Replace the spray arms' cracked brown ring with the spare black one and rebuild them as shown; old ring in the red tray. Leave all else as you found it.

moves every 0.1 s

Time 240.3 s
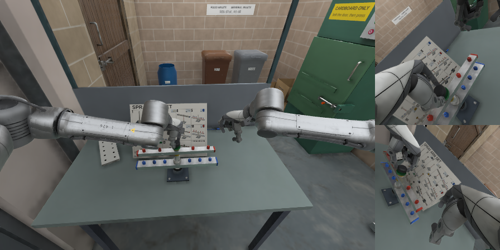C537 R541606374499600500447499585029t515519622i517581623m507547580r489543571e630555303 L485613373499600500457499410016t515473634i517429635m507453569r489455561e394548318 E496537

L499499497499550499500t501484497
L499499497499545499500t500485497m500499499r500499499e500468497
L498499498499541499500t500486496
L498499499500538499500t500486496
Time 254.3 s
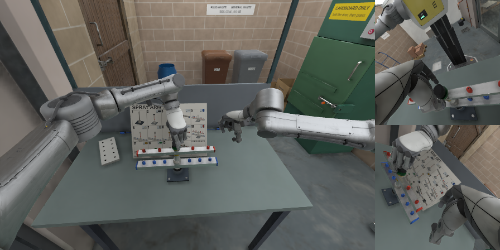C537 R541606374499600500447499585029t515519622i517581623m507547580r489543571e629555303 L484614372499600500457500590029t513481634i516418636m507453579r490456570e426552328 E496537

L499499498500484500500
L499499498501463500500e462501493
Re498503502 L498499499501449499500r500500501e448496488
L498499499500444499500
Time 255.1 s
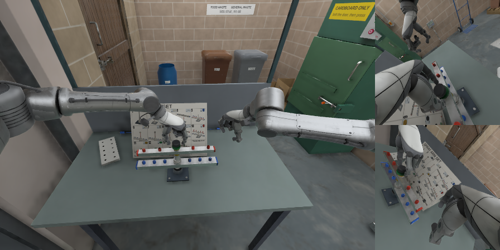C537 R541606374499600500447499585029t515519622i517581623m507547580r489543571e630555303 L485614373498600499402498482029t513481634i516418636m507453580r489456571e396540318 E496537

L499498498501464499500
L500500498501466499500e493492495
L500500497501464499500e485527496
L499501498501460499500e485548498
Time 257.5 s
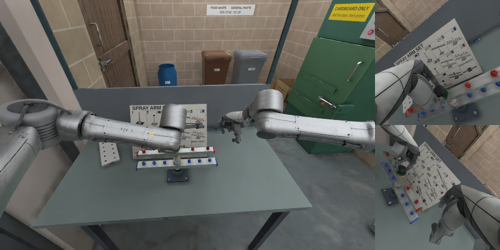C537 R541607374499600500447499585029t515519622i517581623m507547580r489543571e629555303 L485615373500600499512499401018t515474634i516429635m507452572r489456564e405553323 E496537

L498499497500557499500t501488498i502510498m500500497r500499497
L499499498500558499500t500487497i502513497m500500497
L499499498500555499500t500486497i502515496m500499497r500499498e477482487
L499499497500549499500t500486497i502516496
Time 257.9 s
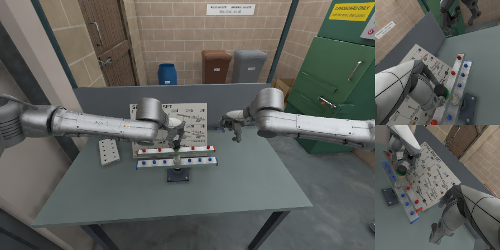C537 R541606374499600500447499585029t515519622i517581623m507547580r489543571e630555303 L485614373498600500436499423016t515473634i516428635m507452568r489454561e391546316 E496537

L498499498499545499500t500486497r500499499e502465498
L498499499499541499500t500486496
L498499499500538499500t500487497i503517495
L498499499500537499500t500487497e513507508
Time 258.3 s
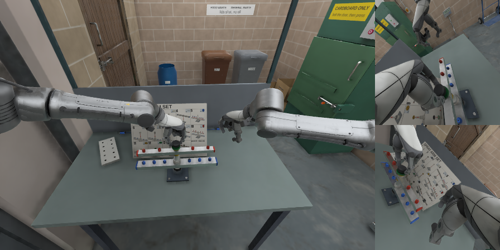C537 R541606374499600500447499585029t515519622i517581623m507547580r489543571e629555303 L485614373499600501404499471016t515472634i517428635m507451568r489454560e393536317 E496537

L498499499499542500500t500487497
L498499498499548500500t500487497i502516496
L498499498499553500500t500487497i502516495
L498499498499555500500t500487497e550523520
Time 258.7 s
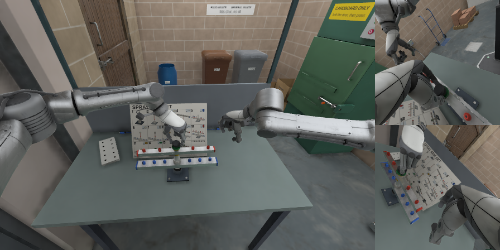C537 R541606374499600500447499585029t515519622i517581623m507547580r489543571e630555303 L485614372500600501408499540016t515472634i517427635m507451568r489454560e402548322 E496537

L498499498499557501500t500488497
L498499498499557501500t500489497i502516496
L498499497499543501500t500494499i501508499e553503511
L498499497499522501500t500499500i500499500
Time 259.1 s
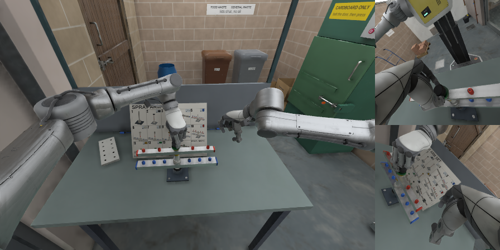C537 R541605374499600500447499585029t515519622i517581623m507547580r489543571e629554303 L484613372501600500455500589017t515473634i517427635m507451568r489454560e423550328 E496537

Lt500499500
L497499498500502501500t500500499i500499500
L499499498i500499500
Lt500501500i500499500
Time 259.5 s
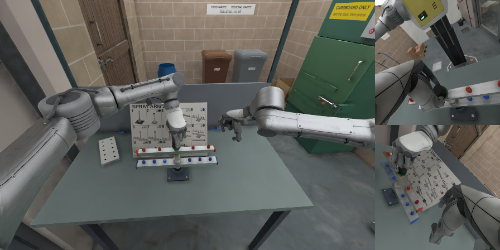C537 R541605374499600500447499585029t515519622i517581623m507547580r489543571e630554303 L485613372500600500458500591019t515474633i517425635m507451568r489454560e426550328 E496537

Lt499505501i500495500m500500501r500501501
Lt499508501i500494500m500501506r500502505
Lt499505500r500503507
Li500497500m499500506r500502507
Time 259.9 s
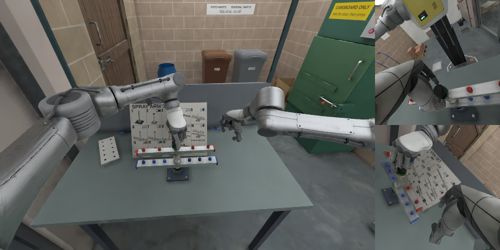C537 R541605374499600500447499585029t515519622i517581623m507547580r489543571e629554303 L485613372500600500458500591028t513481634i517419635m507452573r489457566e426550328 E496537

Li499499500m499500506r500500506
L499499498500499500500m500501506
L499499498500497500500
L499499499500481500500m500500502r500500501
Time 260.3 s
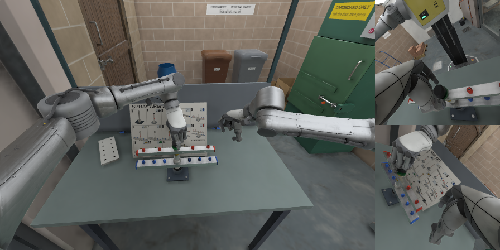C537 R541605374499600500447499585029t515519622i517581623m507547580r489543571e629554303 L485613372499600500453500588028t514480634i516418635m507453580r489456571e426550328 E496537

L499499499501462500500e463498493
L498499499501450500500
L498498498501447499500e449490486
L499499498500447498500e454483483
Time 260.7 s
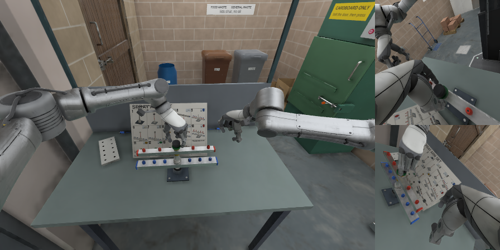C537 R541605374499600500447499585029t515519622i517581623m507547580r489543571e630554303 L485614372498600500407498536028t514480634i516418635m507453580r489456571e407547323 E496537

L500499499501447498500
L500498499501454499500e476469486
L500498499501462499500
L500499500501467499500e503458493
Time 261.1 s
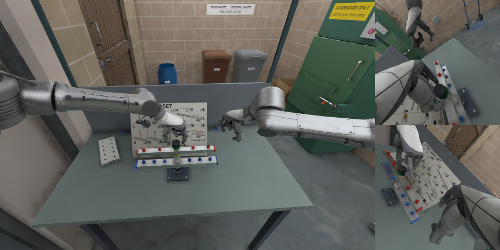C537 R541605374499600500447499585029t515519622i517581623m507547580r489543571e630554303 L485613373498600499403498474028t514480634i516418635m507453580r489456571e396534318 E496537

L499498499501469499500
L499498498501470499500e499486496
L500499496500472499500e485523498
L499500498501471499500e481544500
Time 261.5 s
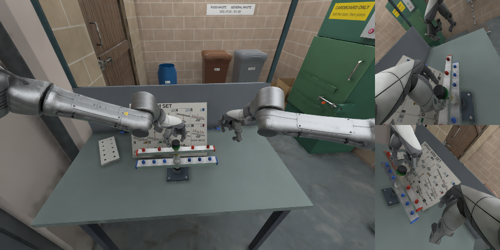C537 R541605374499600500447499585029t515519622i517581623m507547580r489543571e629554303 L485613372499600498423498436028t514480634i516418635m507453580r489456571e395527316 E496537

L497500500501463499500
L498499501501454500500
L501499500501449500500
L501499499501448500500i500501500
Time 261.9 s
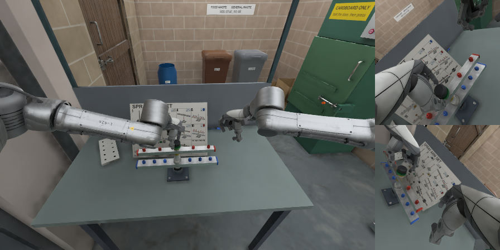C537 R541605374499600500447499585029t515519622i517581623m507547580r489543571e630554303 L485613373501600499480499402028t514480634i516418635m507453580r489456571e395540318 E496537

L500499499501453501500t500496500i500505500e533506516
L499499499501460501500
L499499499501468501500t501496500i500505500
L499499499500475501500t500497500i500505500
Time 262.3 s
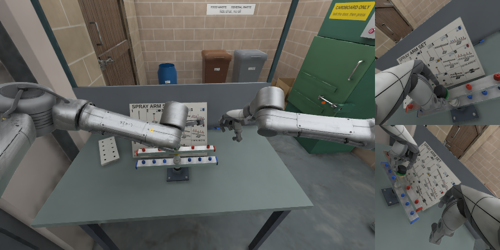C537 R541605374499600500447499585029t515519622i517581623m507547580r489543571e629554303 L485613373502600500533500406022t514476634i516423636m507453580r489456571e407543323 E496537

L498499499500483502500t500497500i500505500
L499499498500489501500t500501500i500506500
L499499498500494501500i500506500
Lt500498500i500503499
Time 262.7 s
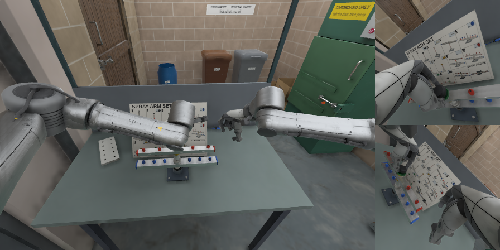C537 R541605374499600500447499585029t515519622i517581623m507547580r489543571e629554303 L485613373500600500547500412020t514477634i516428636m507453580r489456571e412544325 E496537

Lt501488498i502511497m500500498r500500498
Lt502481496i503518494m500500496r500500497
Lt501482496r500500497
Lt501489498i501513497m500500497r500500497
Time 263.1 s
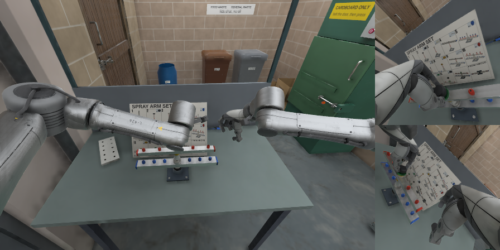C537 R541605374499600500447499585029t515519622i517581623m507547580r489543571e629554303 L485613373500600500547500412016t515474634i517429635m507453576r489456568e412544325 E496537

Lt501490498i501512497m500500497r500500497
Lt501490498m500500497r500500497
Lt500489498m500500497r500500497
L499499499t500489498m500500497r500499497
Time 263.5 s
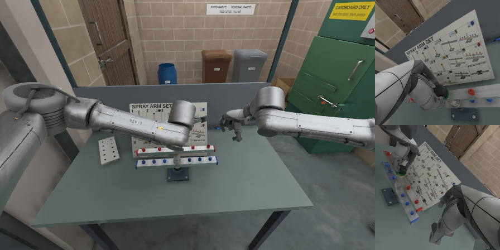C537 R541605374499600500447499585029t515519622i517581623m507547580r489543571e629554303 L485613373500600500547500412017t515474634i517429636m507453573r489456564e412544325 E496537

Lt500489498m500500497r500499497
Lt501489498m500500497
Lt501489498m500499497r500499498
Lt501489498
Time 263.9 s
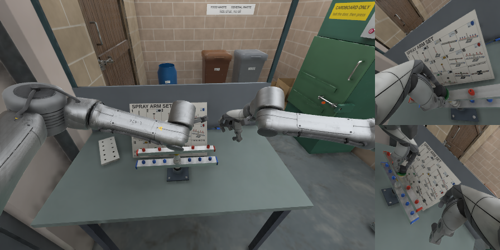C537 R541605374499600500447499585029t515519622i517581623m507547580r489543571e629554303 L485613373500600500547500412017t514474634i517429635m507452568r489455561e412544325 E496537

Lt501489498r499498499
L500499499t501489498
hold
Lt501489498
Lt501486497i502514496
Lt501489498i501512497
L500499499500508500500t501485496i502515495e494496498
L500499499500529500500t502482495i503518494
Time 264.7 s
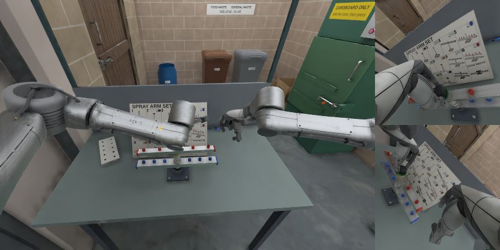C537 R541605374499600500447499585029t515519622i517581623m507547580r489543571e629554303 L485613373500600500543500410017t515474634i516430635m507452568r488453560e411543325 E496537

L500499499499547499500t501488498i502512497e462495486
L499499498499554499500t501487497i502513496
L500499498500555499500t501484496i502516495
L500500498500556499500t501481495i503519494e472490485
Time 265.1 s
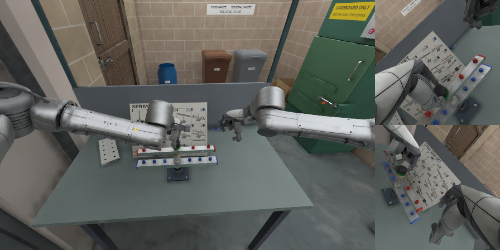C537 R541605374499600500447499585029t515519622i517581623m507547580r489543571e630554303 L485613373499600499471499404017t515474634i516429635m507452568r488453560e396541318 E496537

L499500497500552499500t502479495i504522493
L499499497500543499500t501477493i504524491e500469495
L499499498499534499500t501476493i504526491
L499499499499530499500t501477493
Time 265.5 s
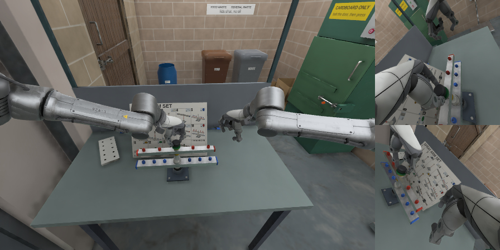C537 R541605374499600500447499585029t515519622i517581623m507547580r489543571e630554303 L485613373499600500419499442016t515473634i516429635m507452568r488453560e394530315 E496537

L499499499499531500500t501477493e509501505
L499499499500532500500t501477493e501534508
L498499498499533500500t501476493e498553508
L497499498499538500500t501476493
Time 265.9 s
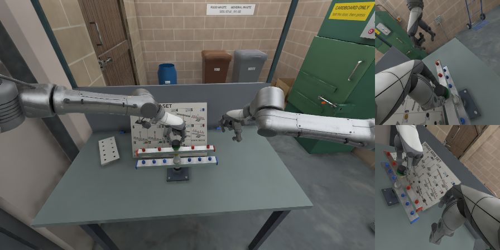C537 R541605374499600500447499585029t515519622i517581623m507547580r489543571e629554303 L485613373499600501401500484016t515473634i516430635m507452568r488453560e395538318 E496537

L498500498499547501500t501476493
L498499498499543500500t501477493i504525491
L498499498499524500500t501477493
L498499498t501477493
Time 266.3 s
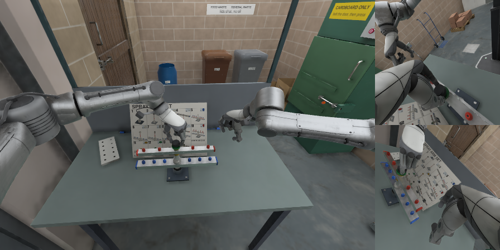C537 R541605374499600500447499585029t515519622i517581623m507547580r489543571e629554303 L485613372501600500407500537016t515472634i516429636m507452568r488453560e403550322 E496537

Lt501477493i505526490
Lt501477493
L498499498500505501500t501477493
L498499498500515501500t501477493
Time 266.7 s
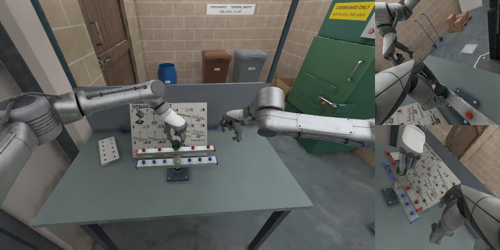C537 R541605374499600500447499585029t515519622i517581623m507547580r489543571e629554303 L485613372500600500408500539016t515473634i518429636m507452568r488453560e404550322 E496537

L498499498499523501500t501477493e526505509
L498499498499525501500t501477493
L498499498500526501500t501477493
L498499498500526500500t501477493
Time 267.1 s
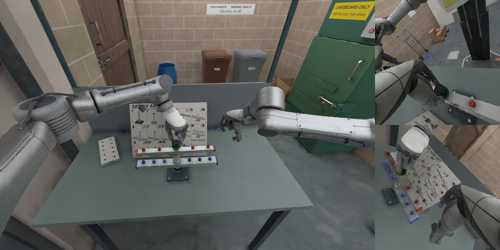C537 R541605374499600500447499585029t515519622i517581623m507547580r489543571e629554303 L485613372500600500427500568015t515472634i517429636m507452568r488453560e414552326 E496537

L497499498500521500500t501478493
L498499498500511501500t501478493i503525491
Lt501478494
Lt501478494
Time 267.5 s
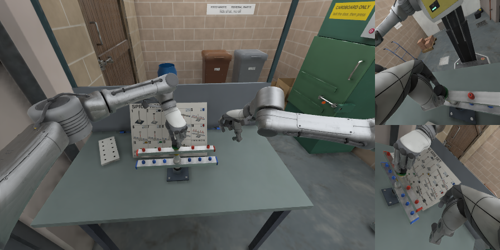C537 R541605374499600500447499585029t515519622i517581623m507547580r489543571e629554303 L485613372500600500440500580015t515472634i516428635m507452568r488453560e420553327 E496537

Lt501478494
Lt500488497i502515496
Lt500499500i500501500
Lt500501500i500499500
hold
Li500500499
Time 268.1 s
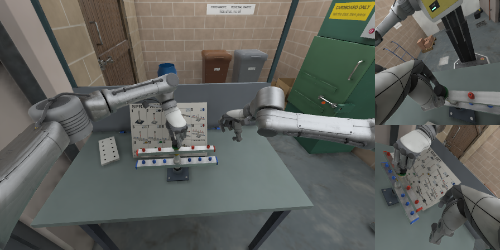C537 R541605374499600500447499585029t515519622i517581623m507547580r489543571e629554303 L485613372500600500441500581019t515474634i516426636m507452568r488453560e420553327 E496537

Lt500501500
Lt499504500i500496500
Lt499508500i501491500m500501505r500502505
Lt499510500i501489500m500502508r501503507
Lt499505500i500493500m500502508r501503507
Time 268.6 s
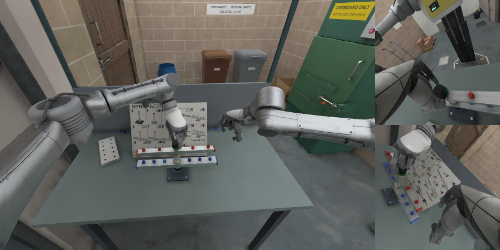C537 R541605374499600500447499585029t515519622i517581623m507547580r489543571e629554303 L485613372500600500441500581030t513481634i516417635m507453573r489455565e420553327 E496537

Li500498500m500500506r500501505
Lm500499504r500500504
L499495498e504497501
L499488499e504492501
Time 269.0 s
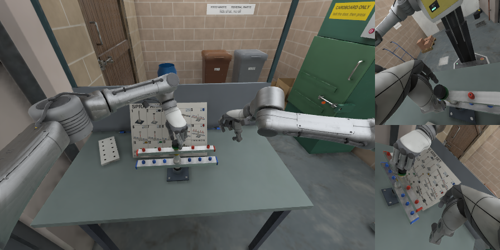C537 R541605374499600500447499585029t515519622i517581623m507547580r489543571e629554303 L485612372500600500441500581033t513483634i516415635m507453579r489456571e420552327 E496537

L498482498501499500500m500500501e500491500
L496478497501496500500e494489498
Re499501502 L493480496500491500500e487490497
L489486495500486500500e480493496
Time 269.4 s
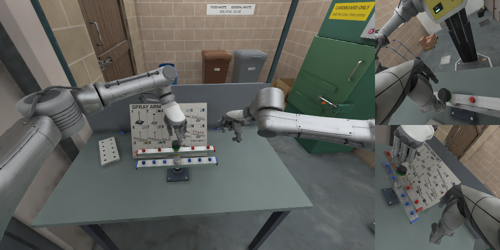C537 R541605374499600500447499585029t515519622i517581623m507547580r489543571e629554303 L484605372499600501436499577033t513483634i516415635m507453580r489456571e416547326 E496537

L488494494499483499500e475496493
L488496494500482499500e473498492
L488497494500482500500e475498492
L488496494500482500500e475497490
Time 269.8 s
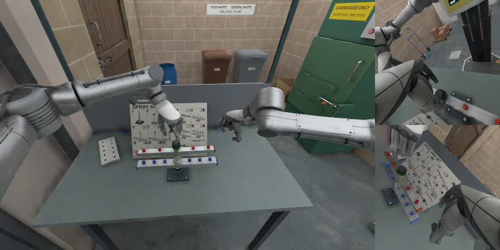C537 R541606374499600500447499585029t515519622i517581623m507547580r489543571e630554303 L479603370499600500418499558033t513483634i516415635m507453580r489456571e404545322 E496537

L489496494500481499500e475495489
L490496494500482499500
L489496495500482499500
L489497495500482500500
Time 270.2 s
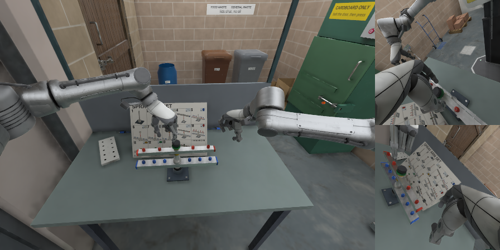C537 R541605374499600500447499585029t515519622i517581623m507547580r489543571e630554303 L475601368499600500406500533032t513483634i516415635m507453580r489456571e393542317 E496537

L490497495500482500500
L490496495500482500500
L490496495500482499500e482488486
L490496495501482499500e484487487
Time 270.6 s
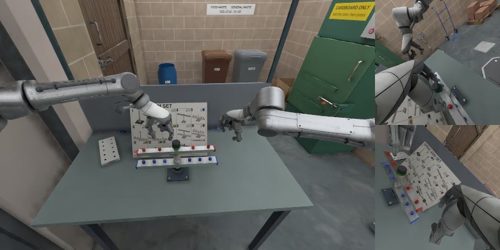C537 R541605374499600500447499585029t515519622i517581623m507547580r489543571e630554303 L471600366500600499400500507032t513483634i516415635m507453580r489456571e384537311 E496537

L490497495501481500500
L491497495500482500500
L491497495500482500500
L490497495500482500500
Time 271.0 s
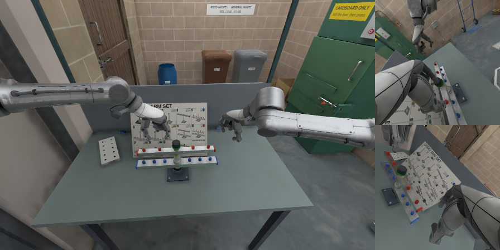C537 R541605374499600500447499585029t515519622i517581623m507547580r489543571e630554303 L467599365500600500402499480032t513483634i516415635m507453580r489456571e378532305 E496537

L490497495500482500500
L491496495500482500500
L491497494500481500500e493490490
L491497494501481500500e493491490
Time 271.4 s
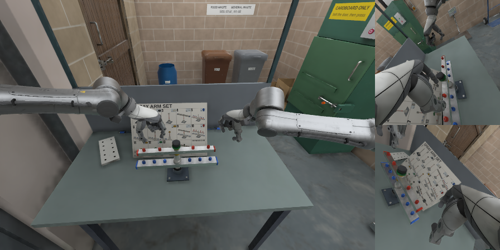C537 R541605374499600500447499585029t515519622i517581623m507547580r489543571e630554303 L463598363499600499411499454032t513483634i516415635m507453580r489456571e374527299 E496537

L490497495501482500500e492495490
L490496495500482500500
L490497495500482500500
L490497495500482499500
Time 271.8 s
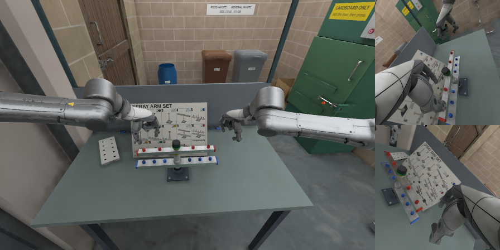C537 R541605374499600500447499585029t515519622i517581623m507547580r489543571e630554303 L459597362499600500427499432032t513483634i516415635m507453580r489456571e370526295 E496537

L490497494500481499500
L490496494500481500500
L490496495500482500500
L489497494500482500500
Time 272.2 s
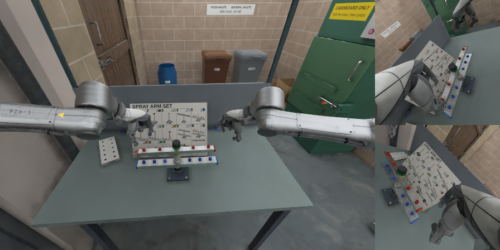C537 R541605374499600500447499585029t515519622i517581623m507547580r489543571e630554303 L455596360500600500448500415032t513483634i516415635m507453580r489456571e367528292 E496537

L489497494500483500500
L491496495500485501500
L494497496500489501500e501497501
L497499498
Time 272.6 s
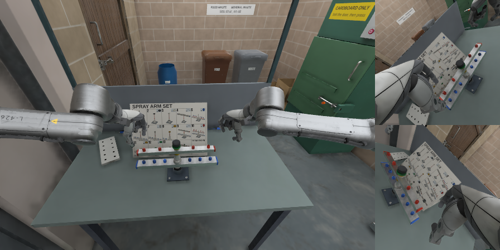C537 R541605374499600500447499585029t515519622i517581623m507547580r489543571e630554303 L451595358500600500468500405032t513483634i516415635m507453580r489456571e366528290 E496537

L499499499500499500500
hold
hold
hold
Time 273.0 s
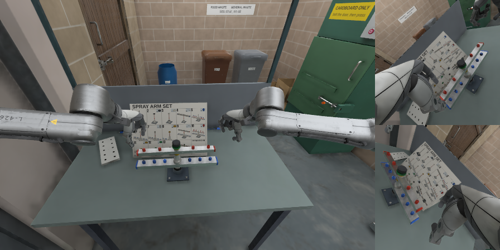C537 R541605374499600500447499585029t515519622i517581623m507547580r489543571e630554303 L451595358500600500469500405032t513483634i516415635m507453580r489456571e365527290 E496537

hold
hold
hold
hold
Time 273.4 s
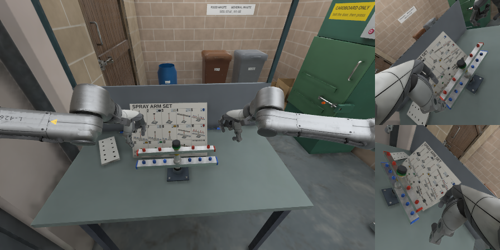C537 R541605374499600500447499585029t515519622i517581623m507547580r489543571e630554303 L451595358500600500468500405032t513483634i516415635m507453580r489456571e365527290 E496537

done
